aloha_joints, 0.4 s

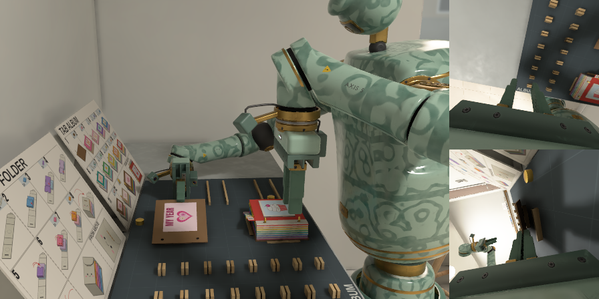R joints 55 31 -49 72 145 -75 25, 562 -75 837, -1 96 -27, 1 -27 -96, 2. L joints 105 81 -74 131 150 -131 99, 369 346 998, 1 0 -100, 0 -100 0, 30. Torso joints 240. Base. Camera 521 999 1266, -7 -96 -26, -100 7 0
[1.838, 1.417, -1.287, 2.281, 2.625, -2.278, 1.724, 0.27, 0.956, 0.550, -0.857, 1.259, 2.526, -1.309, 0.442, 0.02, 0.240, 0.000, 0.000, 0.000]

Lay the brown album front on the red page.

[1.838, 1.417, -1.287, 2.282, 2.625, -2.278, 1.725, 0.27, 0.889, 0.723, -0.828, 1.614, 2.485, -1.173, 0.567, 0.00, 0.240, 0.000, 0.000, -0.001]
